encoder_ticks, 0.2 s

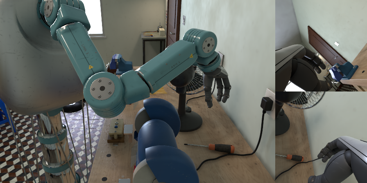R joints -18 49 46 106 56 -80 -17, 325 -594 255, -4 -16 -99, 100 -4 -3, 48, tips 15 15 124, 21 78 125, 4 78 125. L joints -7 51 -50 119 -68 -73 102, 380 298 163, 71 25 -65, -64 -13 -75, 31, tips 15 -24 124, 21 -70 126, 4 -70 125. Torso joints 506. Base. Camera -292 -897 577, 62 67 -41, 73 -68 -2
1840,2605,2567,3250,2681,1143,1854,48,15,15,124,21,78,125,4,78,125,1971,2624,1479,3402,1280,1222,3210,31,15,-24,124,21,-70,126,4,-70,125,506,0,0,2048

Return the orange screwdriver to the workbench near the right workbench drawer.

done
